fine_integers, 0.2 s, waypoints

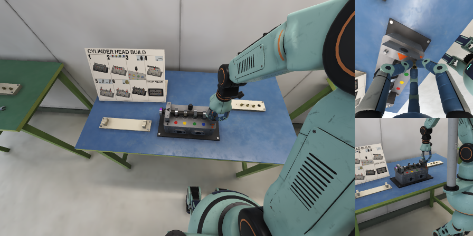R 378 64 163, -1 -1 -100, -100 7 1, 8, tips 0 -11 146, 11 7 146, -10 6 146. Base. Camera 38 214 736, 49 3 -87, 7 -100 0
37834,6427,16277,21302,-22924,-62,799,0,-1081,14629,1136,664,14645,-1031,616,14613,0,0,0

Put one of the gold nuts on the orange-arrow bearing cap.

37854,6448,16111,20334,-23792,-70,0,0,-188,14193,-1,-2,13996,31,38,14018,5,2,1
